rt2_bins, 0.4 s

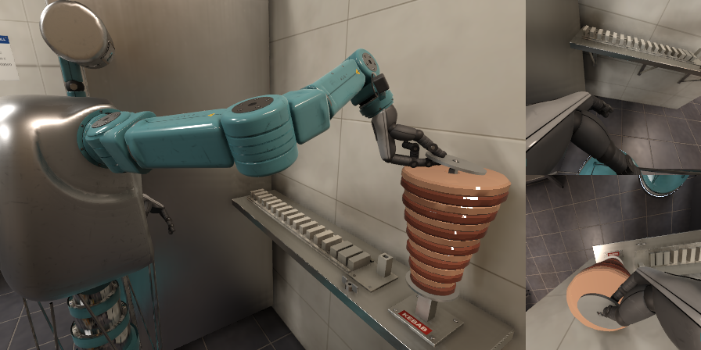R 456 -687 375, 35 -90 -28, -3 29 -96, 0, tips 15 40 124, 16 53 125, 6 45 63. L 228 50 55, -29 -70 -65, -90 -3 44, 96, tips 15 12 123, 21 -106 124, 4 -106 125. Base. Camera -135 -791 509, 70 65 -31, 68 -73 -2

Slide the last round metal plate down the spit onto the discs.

0 129 128 125 136 132 130 255 128 128 128 128 128 128 128 128 128 128 128 128 128 128 128 0 128 128 128 128 128 128 128 128 128 128 128 128
